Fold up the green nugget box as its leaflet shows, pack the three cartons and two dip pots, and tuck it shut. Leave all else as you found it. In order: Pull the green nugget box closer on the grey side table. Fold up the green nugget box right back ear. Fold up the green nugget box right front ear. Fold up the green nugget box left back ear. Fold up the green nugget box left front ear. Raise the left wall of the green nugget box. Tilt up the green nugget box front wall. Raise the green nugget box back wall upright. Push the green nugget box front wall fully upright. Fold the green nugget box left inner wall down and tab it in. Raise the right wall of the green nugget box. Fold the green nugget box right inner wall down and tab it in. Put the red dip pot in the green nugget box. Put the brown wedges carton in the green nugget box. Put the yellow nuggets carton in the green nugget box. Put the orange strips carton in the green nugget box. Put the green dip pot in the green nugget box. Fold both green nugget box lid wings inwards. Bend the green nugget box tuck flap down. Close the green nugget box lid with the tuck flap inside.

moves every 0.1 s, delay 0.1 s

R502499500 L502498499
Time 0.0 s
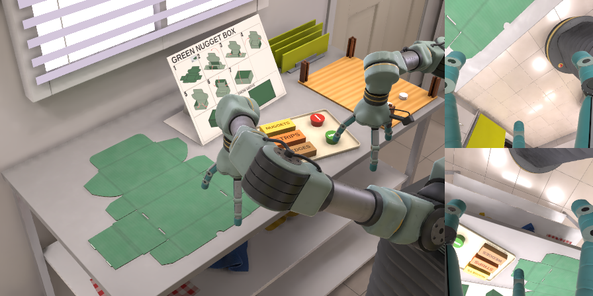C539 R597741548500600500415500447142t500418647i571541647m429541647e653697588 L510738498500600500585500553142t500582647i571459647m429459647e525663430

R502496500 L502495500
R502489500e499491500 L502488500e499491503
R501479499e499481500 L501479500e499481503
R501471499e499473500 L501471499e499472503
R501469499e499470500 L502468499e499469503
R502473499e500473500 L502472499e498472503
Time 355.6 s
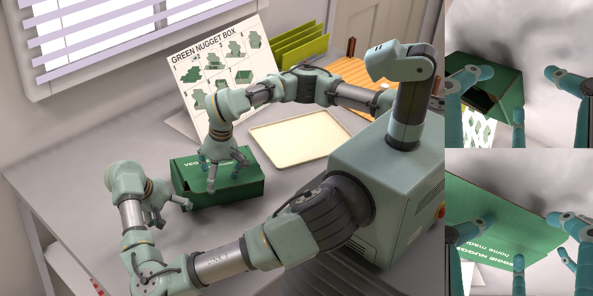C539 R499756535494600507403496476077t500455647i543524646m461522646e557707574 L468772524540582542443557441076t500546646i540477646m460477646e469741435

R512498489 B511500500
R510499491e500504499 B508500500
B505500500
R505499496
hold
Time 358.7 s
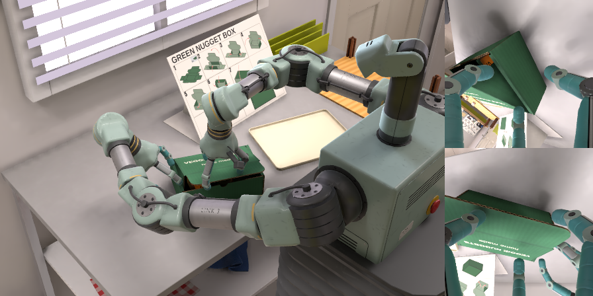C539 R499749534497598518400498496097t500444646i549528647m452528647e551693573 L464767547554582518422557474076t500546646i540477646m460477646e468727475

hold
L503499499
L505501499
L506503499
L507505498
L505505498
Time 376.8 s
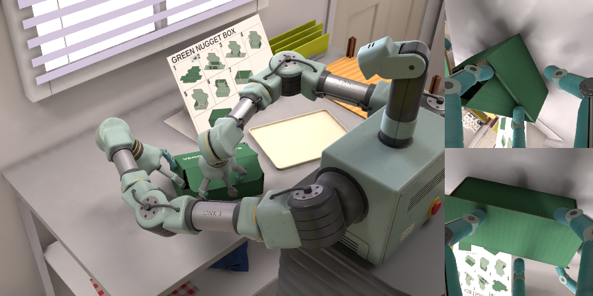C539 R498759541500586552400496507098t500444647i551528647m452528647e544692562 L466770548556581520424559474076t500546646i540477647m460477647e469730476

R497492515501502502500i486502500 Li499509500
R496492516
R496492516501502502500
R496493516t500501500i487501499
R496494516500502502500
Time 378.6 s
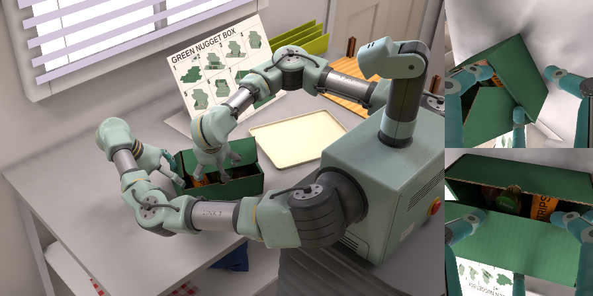C539 R496755550502585553401496510095t500444647i546528647m451528647e546690564 L466770548556581520424559474076t500546646i540477646m460477646e469730476

R500501502495495500500e506515511
R500500504491495501500t500502500i501499500 Lm498505500
R500499507486498502500i502500500
R501499511484502504500i503501500
R501500513482506504500
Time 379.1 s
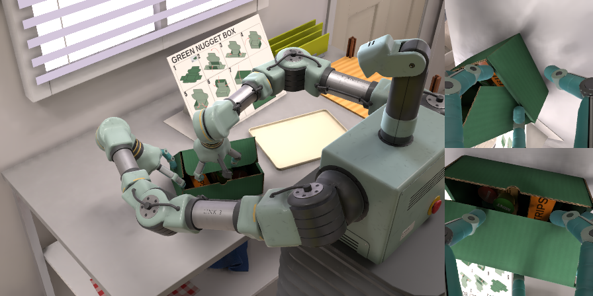C539 R495756551499590543400495508096t500443647i548527647m451528647e549695570 L466770548556581520424559474076t500546646i540477646m460477646e469729476

R501499514481508504500 Li498509500
R500499514480507504500
R500499513480506504500
R500500512482505503500
R501500510485504503500i498501500
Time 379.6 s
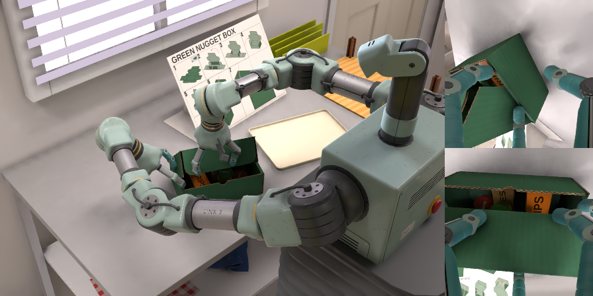C539 R495756555498598519402494519097t500444647i550528647m451528647e557700579 L466770548556581520424559474076t500546646i540477646m460477646e469729476

R501500507490502502500 Lm498504501
R501500505494501501500
Ri498500500
hold
Ri497500500
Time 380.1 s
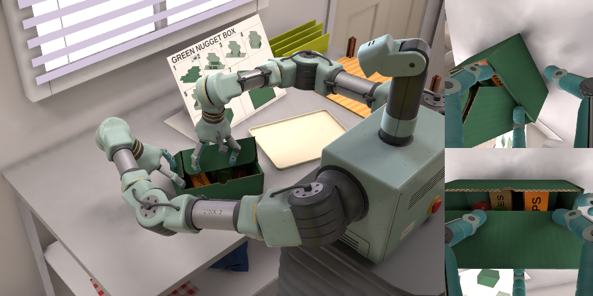C539 R495756556497599510402495521097t500444647i549528647m451528647e559702581 L466770548556581520424559474076t500546646i540477646m460477647e469729476

Rt500501500
Lm497504501
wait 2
R501501503497500500500
R500503504494500499500
R500506504492500498500
R501508503493500498500t500500499
R502510501497500499500
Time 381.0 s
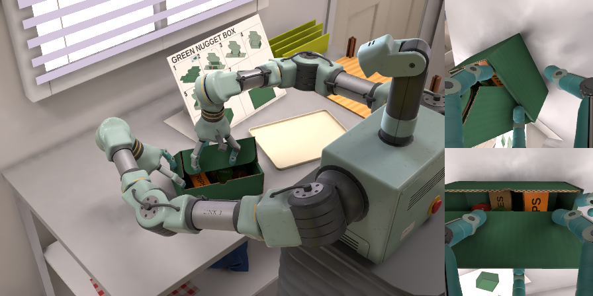C539 R495757556499600504402498522098t500444646i549528647m451529646e560704582 L466770548555581520424559474076t500546646i540477646m460477647e469729476

R502511498501500501500i497500499m501499500
R503512496504500502500t500501500
R504512494505500502500t500501501 Li497510500m497503500
R504511493505500501500 Li497510501
R504509493503500501500m502498501
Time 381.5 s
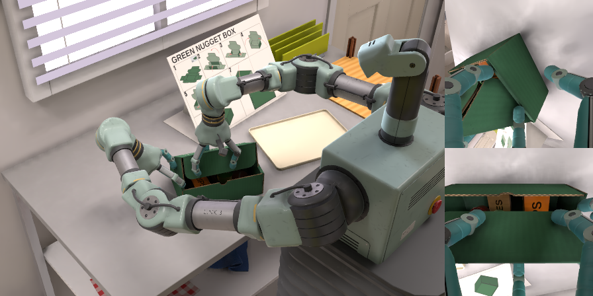C539 R495761554497599510402495521098t500443646i548528646m450529646e560706581 L466770548555581520424559473076t500546646i540477647m460477647e469729476

R504507494i498501501m503498502
R503504496
R503503498m505497502 Li498510500
R502502499t500502500m506496501
Rm507495501
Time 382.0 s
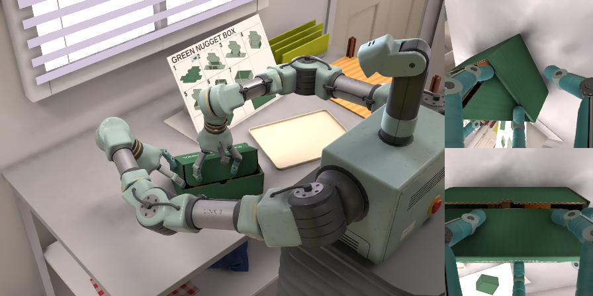C539 R496762553496599512403493521100t500443647i549528647m448530646e559706581 L466770548556581519424559473076t500546646i540477647m460477647e469729476

Rm508495501
Ri498502500 Li498510499
Rm509494501
hold
R502502499m510493501
R502503498m511493501
R503501497
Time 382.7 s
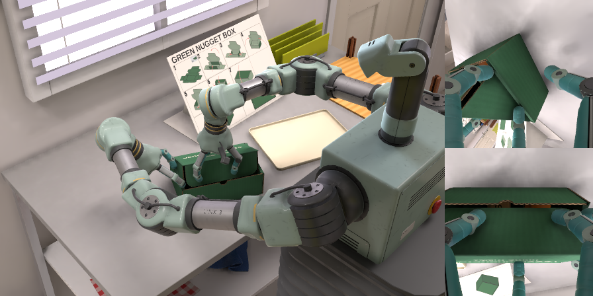C539 R496762552496599512403493521099t500443647i549528647m448530647e559706581 L466770548556581520424559473076t500546646i540477646m460477646e469729476

R503499495497500499500m511493501e500506499
R504492493494500498500t500503500m512492500
R504487490491500497500
R506484487490500497500m513491500 Li497511500
R507487484490500496500t500499500i500499500
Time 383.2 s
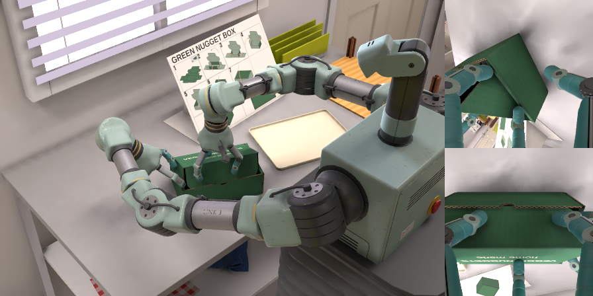C539 R497759550498600506402497522094t500446647i547530647m453527647e559705581 L466770548556581520424559474077t500546646i541476646m460477646e469730476

R506493484490500497500t500498500i501499500
R505499486492500497500m508495500
R504505488493500498500i501499500
R503506493m505498500 Lm497504501
R503505495496499499500m504498500
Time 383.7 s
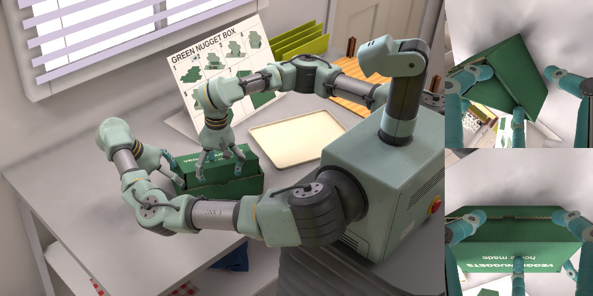C539 R499758545501600497402502522093t500444647i548528647m455525647e559705581 L466770548556581520424559473077t500546646i540476646m460477646e469729476

Rm503499500
R502502498m502500500
Rm502500500 Li497512500
Rm502500500
Rm501501500
hold
Rm501502500
Rm500502500
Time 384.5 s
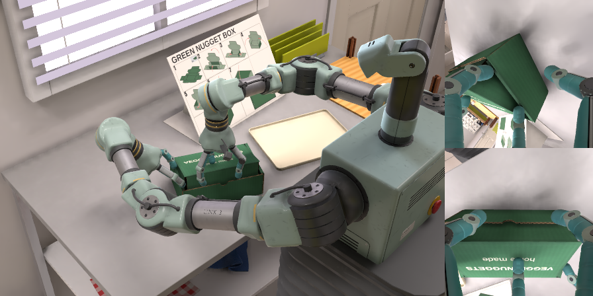C539 R499759544501600496402502521094t500444647i548528647m453526646e559706581 L466770548556581520424559473076t500546646i540477647m460477647e469729476

L502505499
Rm500503501 L501502498
R501501500m499503501 L497496496i497511499
R501502499m499503501 L491490492
R502504498499501500500 L483483483
R502505496498501499500m499502500 L478475475i499501500m501498500
R503506495 L475470466i502492500m503497499
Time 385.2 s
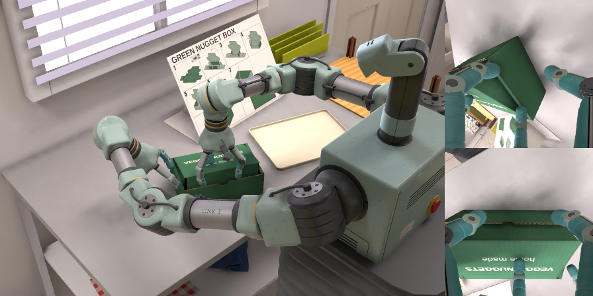C539 R499760544502600495402503522096t500444647i548528647m452528647e559707581 L463767545555582519423558473073t500546646i538487646m457480647e466727473

R503507495497500499500 L475469463i502491500
R503508496 L477472465i502493500
R502507498m502499500 L481477471m500499500
R502505499 L488485481
Rm503498500 L494491489
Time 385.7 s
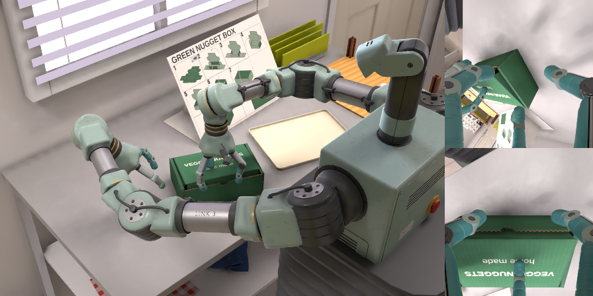C539 R499763542503600493402504522098t500444647i548528647m450530646e559709580 L453757533554582519423557473075t500546646i539478646m460477646e461720463

R502501500499500500500
Rm503498501
Rm503497501
hold
hold
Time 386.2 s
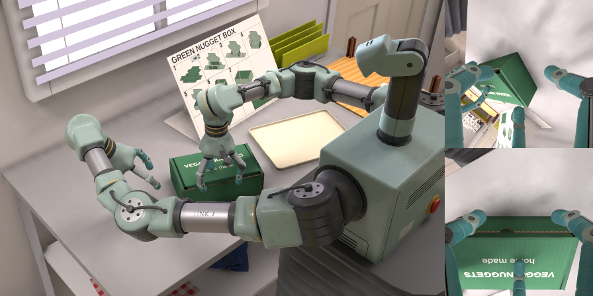C539 R499763542503600492402504522097t500444647i548528647m451529647e560709580 L452756531554582519423557473076t500546646i539477646m460477647e461719463

R502501499m503497500
R502503499m503497500
R502507499m503496500
R502508499
R502508500
Rm502498500
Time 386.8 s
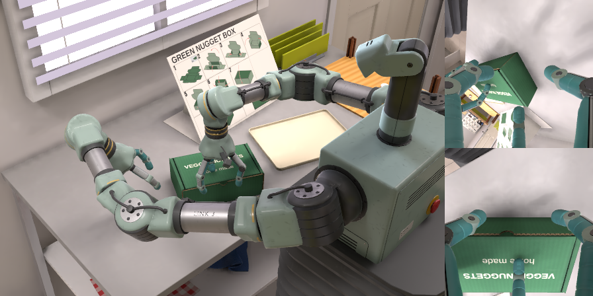C539 R499765542503600492402504522096t500444647i548528647m452527647e560711580 L451756531554582519423557473076t500546646i539477646m460477647e460719463

R502500500
R503495500m501499500
R504485500
R508475502e502487505
R520467504m499501500
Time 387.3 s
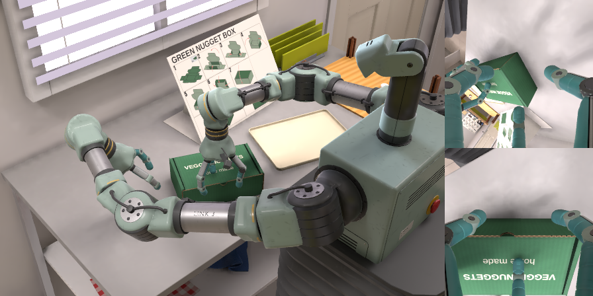C539 R500764542503600492402504522095t500444647i548528647m453526646e560709581 L451756531554582519423557473076t500546646i539477646m460477647e461719463

R535464507
R549463510m498502500
R558462512m499501500
R562463513
R564463513e547471531
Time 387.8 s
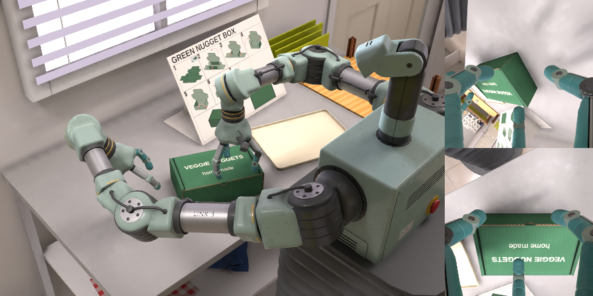C539 R514751545502600492402504522096t500444647i548528647m452528646e572698592 L452756531554582519423557473076t500546646i539477646m460477647e460719463

R562464513e548473528
R558467512e545476523
R546473509
R532481506
R518490503
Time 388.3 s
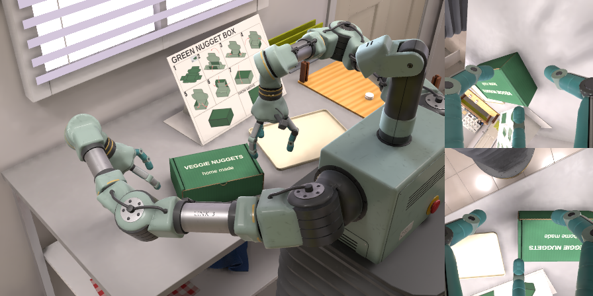C539 R536738550502600492402503522096t500444647i548528647m452528646e588688600 L452756531554582519423557473076t500546646i539477646m460477647e460719463

hold
hold
hold
hold
hold
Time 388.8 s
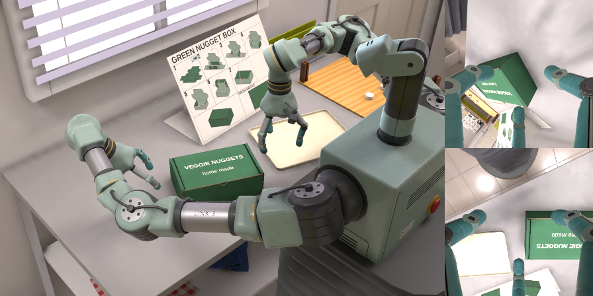C539 R539737551503600492402504522096t500444647i548528647m452528646e590687601 L452756531554582519423557473076t500546646i539477646m460477647e461719463

hold
hold
hold
hold
hold
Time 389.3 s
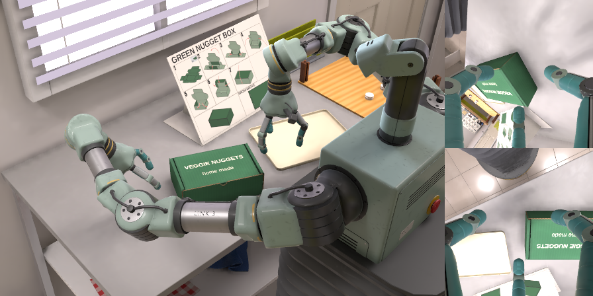C539 R539737551503600492402504522096t500444647i548528647m452528646e590687601 L452756531554582519423557473076t500546646i539477646m460477647e461719463

hold
hold
hold
hold
hold
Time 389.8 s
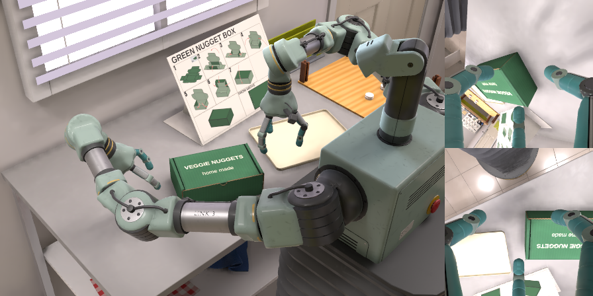C539 R539737551503600492402504522096t500444647i548528647m452528646e590687601 L452756531554582519423557473076t500546646i539477646m460477647e461719463

done
